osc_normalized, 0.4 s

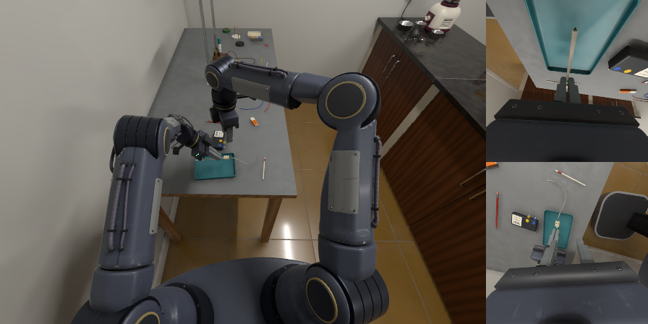R 553 -29 251, 3 0 -100, -98 -22 -3, 38. L 597 15 79, -7 -62 -78, 100 -6 -4, 4. Camera 48 -11 767, 59 -9 -80, -14 -99 0

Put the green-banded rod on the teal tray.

[0.000, 0.000, 0.000, 0.000, 0.000, 0.000, 0.31, 0.008, -0.013, -0.145, 0.000, 0.000, 0.000, 0.99]
